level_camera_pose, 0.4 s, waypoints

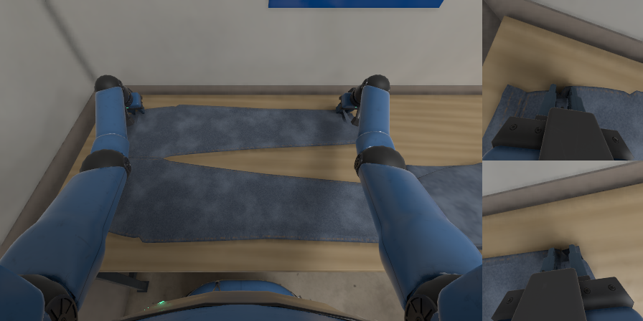R 419 625 699, 0 86 51, 100 0 0, 26. L -425 625 695, -7 86 50, 99 0 13, 26. Base. Head 0 55. Camera 1445, 0 82 58, 100 0 0
R605656425500586551600500500026 L394656424493586550599500513026 B500500500 E500500

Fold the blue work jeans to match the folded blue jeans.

R602658425500586550600500500019 L394658424493587550599500513006 E501500
